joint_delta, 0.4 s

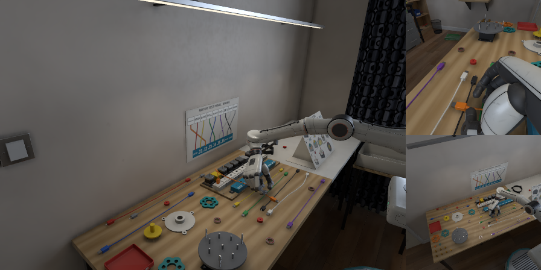R joints -3 78 37 -103 -114 137, 649 179 35, -56 2 -83, 5 100 -1, 12, tips 24 43 155, 24 91 157, 9 62 105, -14 57 93, -30 55 85. Torso joints 536. Base. Camera 296 1203 717, 56 -76 -35, -80 -59 1

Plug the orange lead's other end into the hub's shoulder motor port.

R496444599460577411501t500499500i500500500m499500499r500500499l501500499 B500500500
